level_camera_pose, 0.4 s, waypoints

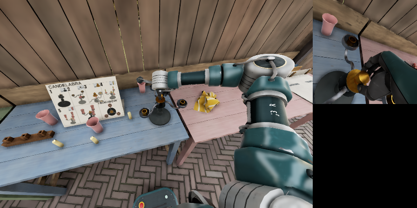R 27 446 477, -1 100 4, 25 -4 97, 24, tips 14 29 124, 21 69 125, 4 66 124, -13 63 122, -28 65 110. Base. Camera 661, 0 74 68, 100 0 0
R507612369499600504525496597024t500500500i500500500m500500500r500500500l500500500 B500500500

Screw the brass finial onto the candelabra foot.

R506612369503600501592496540009t503515496i499487497m500498499
